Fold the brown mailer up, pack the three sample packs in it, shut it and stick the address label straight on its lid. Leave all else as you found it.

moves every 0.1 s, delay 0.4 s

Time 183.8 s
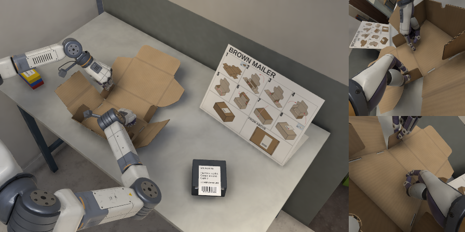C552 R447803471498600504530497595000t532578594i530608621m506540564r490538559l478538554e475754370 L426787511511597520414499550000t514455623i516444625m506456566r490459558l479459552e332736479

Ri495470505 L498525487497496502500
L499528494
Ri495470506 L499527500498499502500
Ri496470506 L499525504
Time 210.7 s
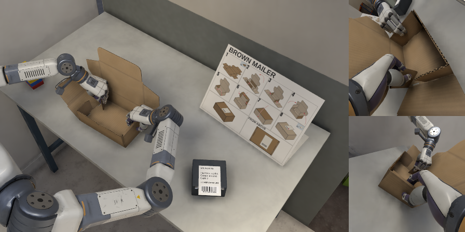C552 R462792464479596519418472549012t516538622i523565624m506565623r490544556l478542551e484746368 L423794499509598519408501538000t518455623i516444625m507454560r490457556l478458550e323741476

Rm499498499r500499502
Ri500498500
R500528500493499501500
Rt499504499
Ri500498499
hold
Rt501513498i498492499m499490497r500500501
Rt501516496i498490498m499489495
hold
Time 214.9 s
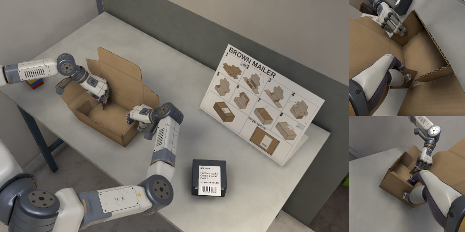C552 R461792464478596514417473550010t515539624i522565625m505564624r490543558l478541552e484745369 L423794499509598519408501538000t518455623i516444625m507454560r490457556l478458550e322741476

R502500501t503527487m499488495l500501498
R502499501r499501497l500500498
R502497502l500500498
R502496502
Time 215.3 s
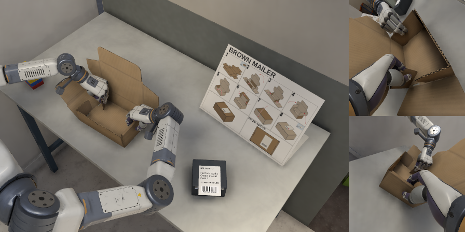C552 R461792463478596514417474550009t516541624i523565625m506564624r490541560l479540554e484745368 L423794499509598519408501538000t518455623i516444625m507454560r490457556l478458550e322741476

R502496502r500501498l500501499
R503496502
hold
hold
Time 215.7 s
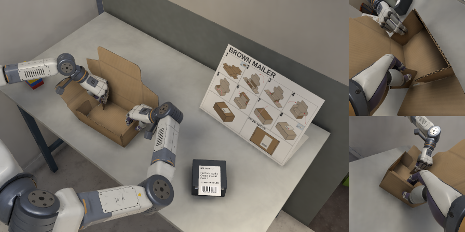C552 R461791463478597514417474550009t516541624i523565625m506564624r490542557l479541552e484745368 L423794500509598519408502538000t518455623i516444625m507454560r490457556l478458550e322741476

hold
R502506501
R502513501
R502516501
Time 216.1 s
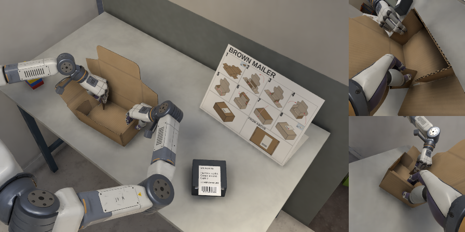C552 R461790463478597514417474550009t516541623i523565625m506564624r490543556l478542551e484744369 L423794500510598518408502538000t518455623i516444625m507454560r490457556l478458550e322741476

R502516502
R502520502t504526487m500488494
R502524501t503527486m500489495
R502527501
R502530501
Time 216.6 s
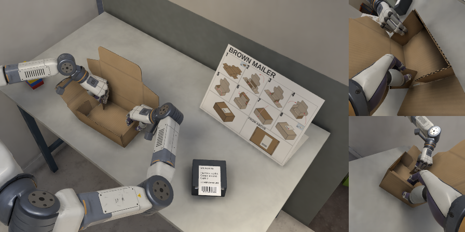C552 R461792463478596515417473550009t516541624i523565625m506564624r490543556l478542551e484745368 L423794499509598519408501538000t518455623i516444625m507454560r490457556l478458550e322741476

R501531501
R501532501
hold
hold
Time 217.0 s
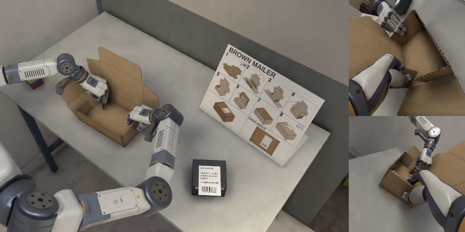C552 R462792464478596518417472549009t517541623i523565625m506564624r490543556l478542551e483746368 L423794499509598519408501538000t518455623i516444625m507454560r490457556l478458550e323741476

hold
R501527500t501514494i499493498m499495498
R501522500t501500500i500499500m500499500e498500503
R501518500t500498500i500502500m500502500
R501514500t500496500i500504500m500504500
R501509500t499484500i500511500m500511500r500499502l500499501
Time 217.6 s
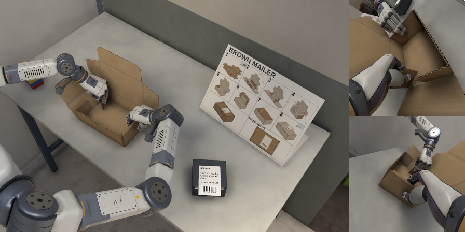C552 R462792464478596519417472548009t517541623i523565625m506564624r490543556l478542551e483746368 L423794499509598519408501538000t518455623i516444625m507454560r490457556l478458550e323741476

R500504500495500500500t499481500m500510501r500499505l500500503
R497499502493501495500t499486500i500504500m500504501r500498509l500499503
R494494505491502489500t499495500i500498500m500498501r500498509l501498506
R494493506489501485500r500500505
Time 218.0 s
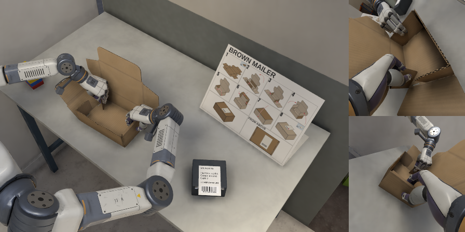C552 R461792464478596517417473549016t517537624i523568625m506567624r490543556l478542551e484745368 L423794500509598519408501538000t518455623i516444625m507454560r490457556l478458550e322741476

R496496506489500484500m500499500r500500502l500500503
R497500505489500484500l500500502
R498502505489500484500
R498504505490500485500
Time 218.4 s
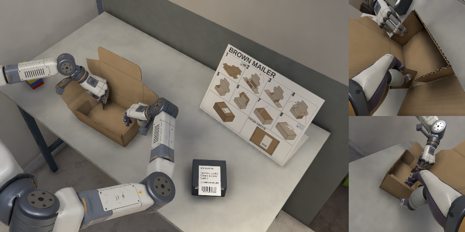C552 R460789464491599506416489553037t515521624i523573625m506572625r490541566l479539557e485740371 L423794500509598519408501538000t518455623i516444625m507454560r490457556l478458550e322741476

R498505505490500485500
R498507505490500485500e491485521
R498508505491500487500
R499512505495500492500
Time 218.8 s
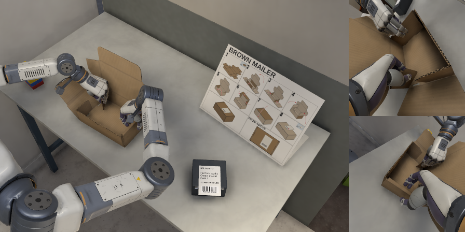C552 R459789464512599493416514553036t515521624i523572625m506572625r490541566l478539559e485735377 L423794500509598519408501538000t518455623i516444625m507454560r490457556l478458550e322741476

R501515503498500497500
R502517502
R502516502
R501513503
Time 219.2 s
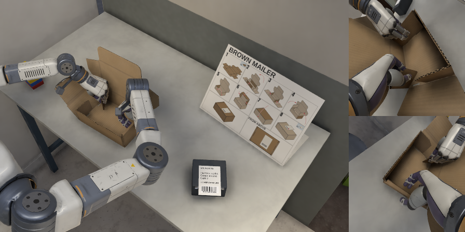C552 R458791465530593481421536550036t515521624i523572625m506572625r490541566l478539559e481730386 L423794500509598519408501538000t518455623i516444625m507454560r490457556l478458550e322741476

R501510503
hold
hold
Rt500505500i500498500m500498500r500500499
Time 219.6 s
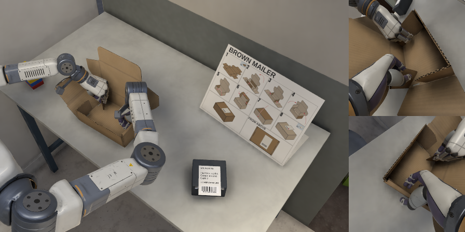C552 R458797465532593480422537549036t515521624i523572625m506572625r490541566l478539559e479732387 L423794500509598519408501538000t518455623i516444625m507454560r490457556l478458550e322741476

Rt500507499i500497499m500497499r500500497l501500497
hold
Rt500503500i500497500m500497500r500500497
Rt500500501i500499500m500499500r500500497l500500498
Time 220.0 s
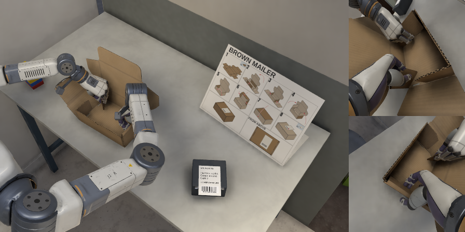C552 R458797465532593480421537549036t515521624i524572625m506572625r490541566l478539559e478732387 L423794500509598519408501538000t518455623i516444625m507454560r490457556l478458550e322741476

Rt501508499i499494499m500496499l500501498
Rt502520495i499490498m499491497r500501498
R501504503t503528491i499486497m499488496r500501497l500501498
Rt502522492i499488497m499489496l500501498
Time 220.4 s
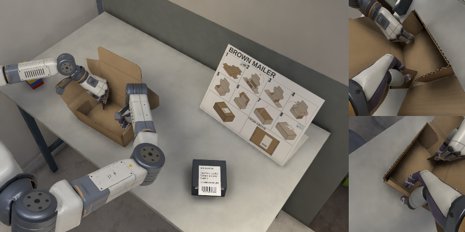C552 R459797465531593481421537550031t515525624i524570625m506570625r490541562l479539556e479732387 L423794500509598519408501538000t518455623i516444625m507454560r490457556l478458550e322741476

Rt502523491i498486496m500487495r500501497l500501498
Rt502522492l500501498
Rt502523492i499489497m500490497r499501498
Rt502524491
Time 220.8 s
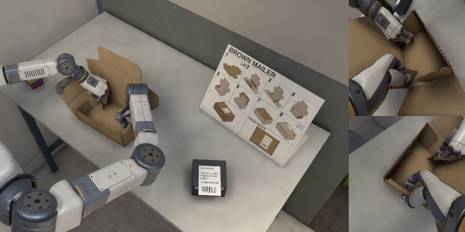C552 R459797464531593481421537550018t516532622i523565624m506565623r490541559l479541554e479732386 L423794500509598519408501538000t518455623i516444625m507454560r490457556l478458550e322741476

Rt502525490m500492498
R498503504t502525490i499492498r500501499
hold
hold
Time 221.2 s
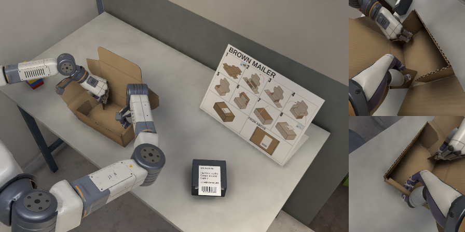C552 R459797464532593480422537550008t516535622i523558623m506558622r490542557l478542551e479732386 L423794500509598519408501538000t518455623i516444625m507454560r490457556l478458550e322741476

Rt501524490
hold
hold
R497506505
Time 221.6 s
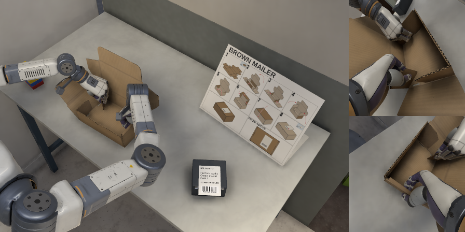C552 R459797464531593481422537550007t516535623i523557624m506557622r490543556l478542551e479732386 L423794500509598519408501538000t518455623i516444625m507454560r490457556l478458550e322741476

R497508505
R497510505
R497512505t501525489m499495498
R498513504t503525490i499493497m499494498
R498514504
hold
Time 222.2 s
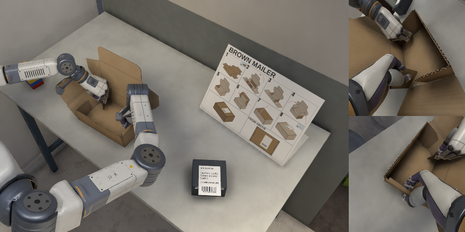C552 R459797464531593481422537550006t516535623i523556623m506556622r490543556l478542551e479733386 L423794500509598519408501538000t518455623i516444625m507454560r490457556l478458550e322741476

hold
hold
R498511504t501514496i500497499m500498499
R498508504t500501500i500500501m500500501
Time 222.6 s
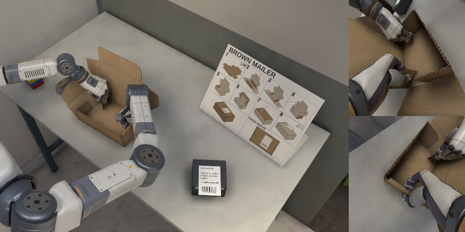C552 R459798464531593481421536550006t516534623i522554622m506555621r490543556l478542551e478733386 L423794500509598519408501538000t518455623i516444625m507454560r490457556l478458550e322741476

R499506504t500498500i500502500m500502500
R499504504t500497499i500505500m500505500
R499502503t500498500i500505500m500506500
R500500503t500499500
R501499503
R500498503
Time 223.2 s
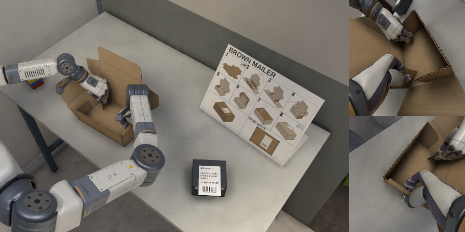C552 R459798465531593481421536550011t516530623i523555623m506555622r490543556l478542551e478733386 L423794500509598519408501538000t518455623i516444625m507454560r490457556l478458550e322741476

hold
hold
hold
R501496503t500502499
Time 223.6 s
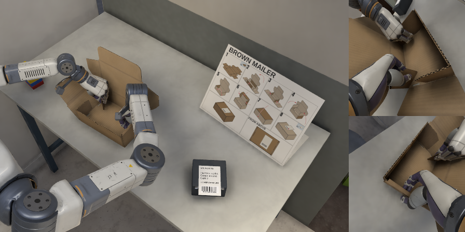C552 R458798465531593481421537549018t516527623i523559623m506561622r490543556l478542551e478733387 L423794500509598519408501538000t518455623i516444625m507454560r490457556l478458550e322741476

R501491503
R502489503501500501500
R502490502502500504500
R504491501504500508500t500501500
R505493501506500511500
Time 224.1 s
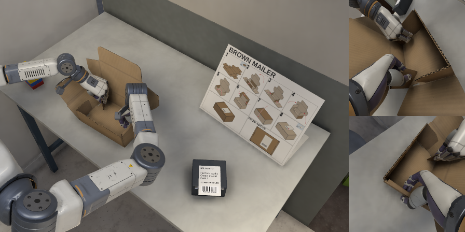C552 R458796465531593480421537549018t516527623i523560623m506561622r490543556l478542551e479732387 L423794500509598519408501538000t518455623i516444625m507454560r490457556l478458550e322741476

R505497500508500514500
R505499500509500516500t500499500r500500501e510510480
R506502499509500517500t500498501i500503501m500503502r500500503l500500502
R507503500510500516500i501506502m500505503r500498506l501498505
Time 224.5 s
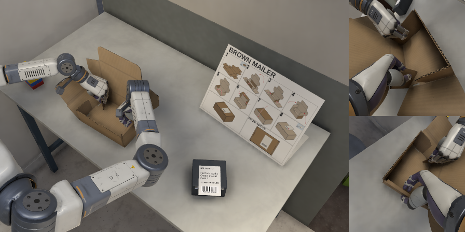C552 R458790465524596485419529551017t516528623i523560623m506561622r490543556l478542551e482732382 L423794500509598519408501538000t518455623i516444625m507454560r490457556l478458550e322741476

R506506500509500515500t499498502i501506502m500505503r500499503l500499503
R506507500509500515500i501505501m500504501r500498505l501498505
R505510500508500514500r500498504l500499504
R505512501507501512500
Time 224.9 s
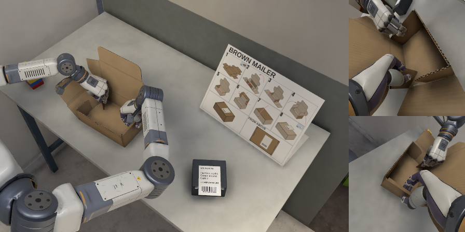C552 R459789464503600498415503553019t516527623i523561623m506562623r490543558l478542552e486737374 L423794500509598519408501538000t518455623i516444625m507454560r490457556l478458550e322741476

R502514502504500508500m500501501r500500502
R502516502r500500502l501500501
R502520502
R502524501r500500503
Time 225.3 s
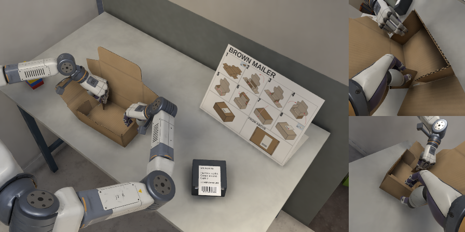C552 R460791464485598510417482552026t515526625i524567625m506567625r490540563l479539557e485743369 L423794500509598519408501538000t518455623i516444625m507454560r490457556l478458550e322741476

R503525501r500500504
R503525500r500499506
R503525500
Rr500499507
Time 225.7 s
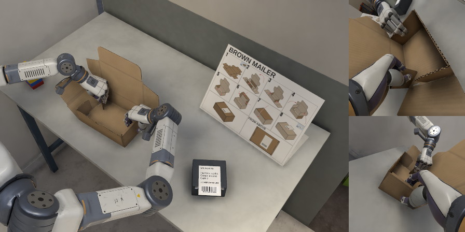C552 R460792464478596516418472550027t515526625i524567625m506568626r490540563l479539559e483746368 L423794500509598519408501538000t518455623i516444625m507454560r490457556l478458550e322741476

Rr500499508
Rr500499509
R503524500t500495500i500505501m500504500
R503521500r500499510
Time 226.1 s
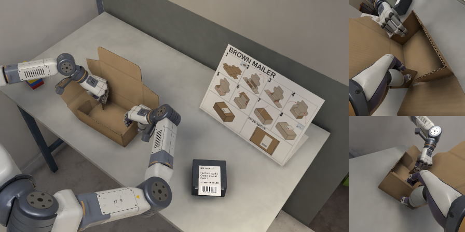C552 R460793465479596519418472550027t515526625i524567625m506568626r490541561l479539559e483746368 L423794500509598519408501538000t518455623i516444625m507454560r490457556l478458550e323741476

R503517500i500504500
R502514501r500500509
R502511501r500500509
R501507502
R501504502
R500499503494500498500
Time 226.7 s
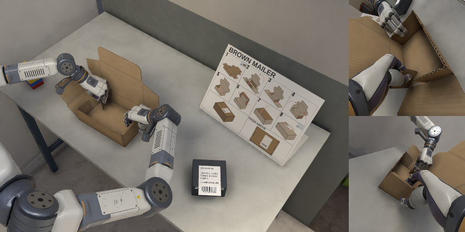C552 R460792464479596518418473550035t515521625i524572626m506572626r490540564l479539559e484746368 L423794500509598519408501538000t518455623i516444625m507454560r490457556l478458550e323741476

R499492504493500493500r500501503e507484507
R498483505491499489500r500501501
R499476504490500486500r500502497
R499475504489500485500r500501496
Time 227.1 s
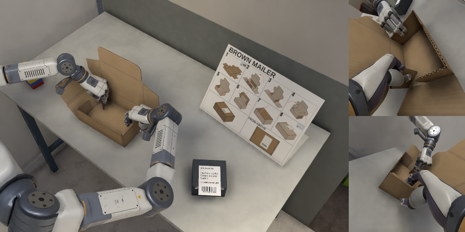C552 R461791463479596515418474551036t515521625i524572625m506572626r490539570l479539560e484745368 L423794500509598519408501538000t518455623i516444625m507454560r490457556l478458550e322741476

R497477505490501485500r500501496
R487485510492502489500r500500498
R476495515494504493500r500500498
R470508519496504496500
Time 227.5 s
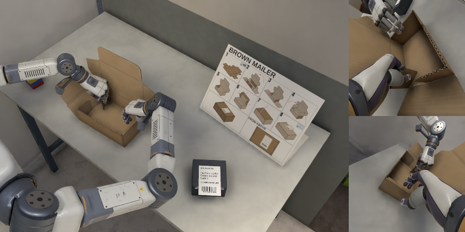C552 R460785464492600506416491553036t515521625i524572625m506572626r490540572l479539559e487738371 L423794500509598519408501538000t518455623i516444625m507454560r490457556l478458550e322741476

R471518520498504497500r500499498
R476529517
R483537514e483512511
R491542510e485514507
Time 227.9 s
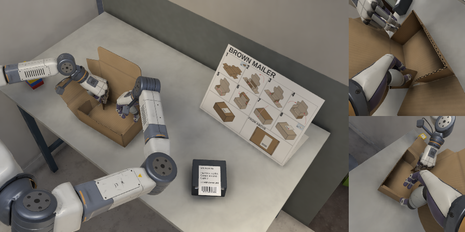C552 R455778466509599494417511555036t515521625i524572625m506572626r490541568l479539559e486730379 L423794500509598519408501538000t518455623i516444625m507454560r490457556l478458550e322741476

R496541506e487515503
R500537503e490514500
R501530502
R502523502
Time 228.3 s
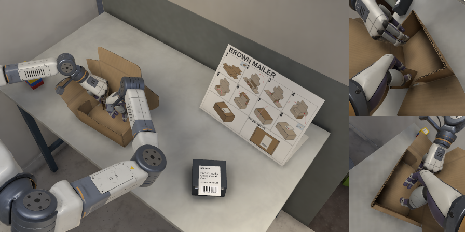C552 R444789473512599492420514558036t515521625i524572625m506572626r490540566l479539559e477735387 L423794500509598519408501538000t518455623i516444625m507454560r490457556l478458550e322741476

R503519501m501502500 L500517500
Ri500505502m501505501 L500513500
R505518500m501506502 L500509500
Ri500508503m500507502 L500504500
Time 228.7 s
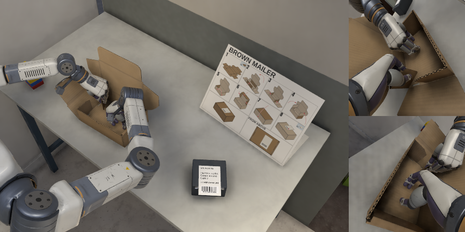C552 R443801473511599492420513558035t515521625i524570625m506570625r490540566l479539559e474738387 L423794500509598519408501538000t518455623i516444625m507454560r490457556l478458550e322740476

Ri500510504m500509503 L501501500
Ri500512504m500510503 L502500500
Ri500514504m501510504
Ri500516503m501510503
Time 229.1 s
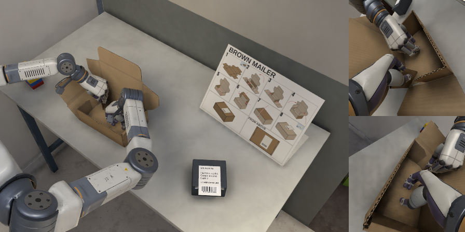C552 R442801474509599494419511558031t515521625i524566623m506567623r490540566l479539559e473739387 L423794500508598518408500538000t518455623i516444625m507455560r490457556l478458550e322740476

Ri500517503m501510503
Ri500518503m501510503 L502502502500500500500
Ri499519503m501510504
Ri499520503m500511504
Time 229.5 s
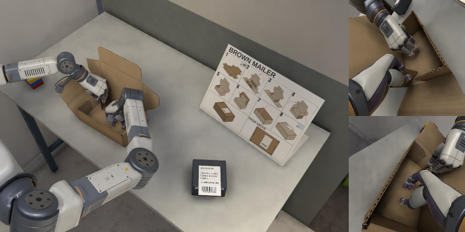C552 R442801474509599494419511558032t515521625i524566624m506570624r490540566l479539559e473739387 L422794500507598517408500538000t518455624i516444625m507455561r490457556l478458550e322740476

Ri499520502
Ri499521502 L501503503
Ri500521502
Ri500521502 L502503503500500500500
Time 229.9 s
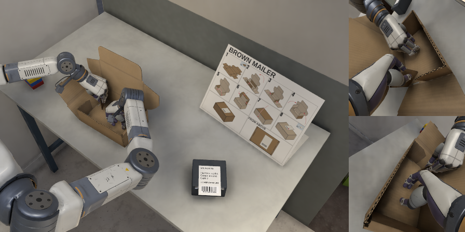C552 R442801474509599494419511558033t515521625i524567625m506571625r490540566l479539559e474739387 L422794500507598518408499538000t518455624i516444625m507455562r490457556l478458550e322740476

Ri500522501
Rm500510503
Ri501523501
Ri501523501
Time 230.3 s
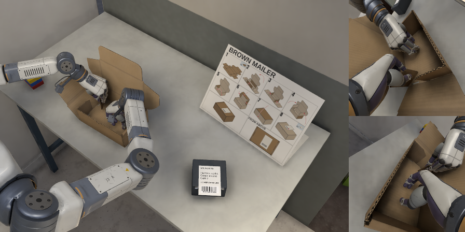C552 R443801474509599494419511558035t515521625i523569625m506572625r490540566l479539559e474739387 L422794500507598518408499538000t518455624i516444625m507455562r490457556l478458550e322740476

Ri501524501
hold
Ri501524501
Ri501525501 Lt501474486i506527486
Lt500487495i502513495
Ri502526500 Lt500501500i500499500
L501503504t500503500i500497500
Ri502526500 Lt500505500i499496500
Ri502526500 Lt499514500i499489500m500501503r500501502l500501502
Rm499508503 Lt498519500i499487500m500502504r500502504l500501503
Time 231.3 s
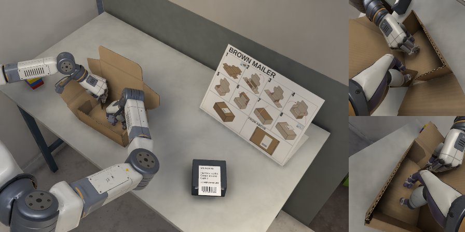C552 R443801473509599494419511558036t515521625i523570625m507573625r490540566l479539559e474739387 L422794500507598519408499538000t518456624i516443626m507455562r490457556l478458550e322740476

Lt498514500i500492500m500501508r500502507l501502506
Lt498507500m500500505r500500504l501501503
Rm499507504 Li500501500m500500506r500500504
Ri502524501 Lm500500505l501501503
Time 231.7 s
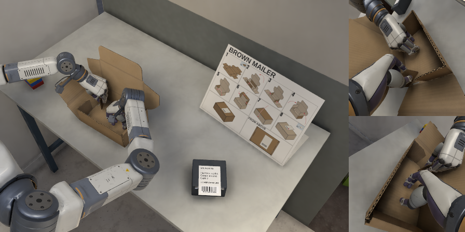C552 R443801474509599495419511558037t515521625i523572625m507574625r490540566l479539559e474739387 L422794500507598519408499538000t518462624i515438626m507455563r490457557l478458551e322740476

Lm500501503
Ri502523501m499507503 Lm500500502r500500502l500501503
Rm499507503 Lr500501501l500500502
Ri502523500 Lr500501501l500500502
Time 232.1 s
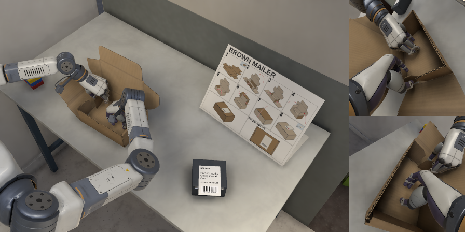C552 R443801474509599495419510558037t515521625i524573625m507574625r490540566l479539559e474739387 L422794500507598519408499538018t515476624i515430626m507456570r490458563l479460555e322740476

Ri502522500m499506502 L502496502498500501500r500501501l500500502
L503485499497501501500
L503472499498500500500
L500463501498498500500l500500499
R502520499497501497500i501522500 L492460503498494500500
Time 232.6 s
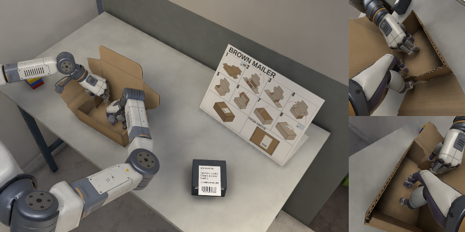C552 R443801474509599495419510558037t515521625i524573626m506573626r490540566l479539559e474739387 L422794500507598519408499538018t515476624i515431626m507457574r490460566l479461559e322740477

Rm500505502 L484465504498489500500
L474473504497483500500
L467478504496478500500
L462482505495475499500
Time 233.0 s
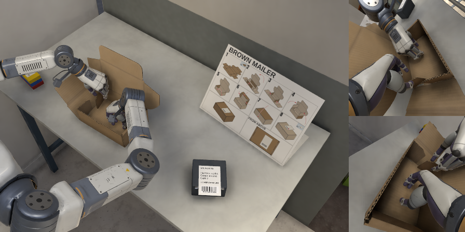C552 R443801474509599495419510558037t515521625i524573626m506573626r490540566l479539559e474739387 L422782499507598517407500538018t515476624i515431626m507457574r490460566l479461560e321736478

L461485506495474499500
Rm500504502 L460489507495473499500
L460492508495473499500
Ri501521501 L460496510495474500500
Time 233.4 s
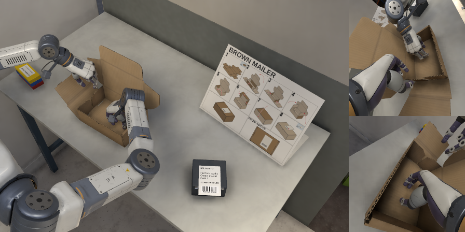C552 R443801474509599495419510558037t515521625i524573625m506573626r490540566l479539559e474739387 L412769499504599515401501516018t515476624i515431626m507457574r490460566l479461559e309730478

L460500512495474500500
L459504513495473499500
L460506514495473499500
Rm501504501 L464506513496477500500
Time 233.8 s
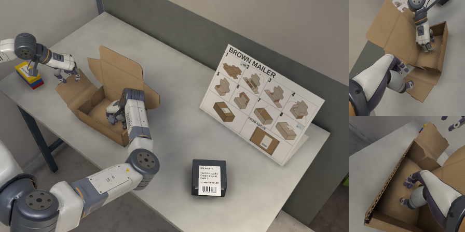C552 R443801474509599495419510558037t515521625i524573625m506573626r490540566l479539559e474739387 L395762500501600510403504478018t515476624i515431626m507457574r490460566l479461559e291722473

Ri500521500m501503501 L472506511496481500500
L482505509497488500500
hold
L500503504
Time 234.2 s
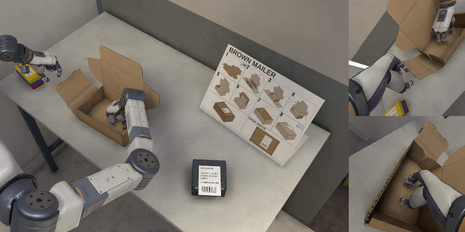C552 R443801474509599495419510558037t515521625i524573625m506573626r490540566l479539559e474739387 L375762503500600503421502439018t515476624i515431626m507457574r490460566l479461559e276709464

hold
hold
Rm501502502
hold
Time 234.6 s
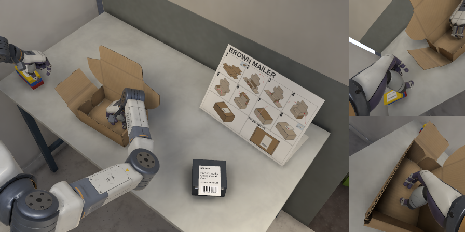C552 R443801474509599495419510558037t515521625i524573625m506573625r490540566l479539559e474739387 L369763505500600500430500429018t515476624i515431626m507457574r490460566l479461559e274705462

Ri500520502 L502503505
hold
hold
R503520499i499520501
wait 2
Rm500502501 Lt500504501i500494501m499500505
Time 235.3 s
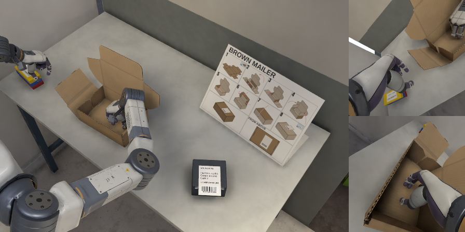C552 R443801474509599495419510558037t515521625i524572626m506573626r490540566l479539559e474739387 L369763505500600500430500429018t515476624i515431626m507457574r490460566l479461559e274706463

Lt500516502i500481501m498493525
Rm500502500 Lt500527501i506471500m498470545
Ri500520500 Lt500530498i508472498m498450543
Lt500522497i506485498m500445525
Li504492498m503463507
Ri500520501 Lm502482500
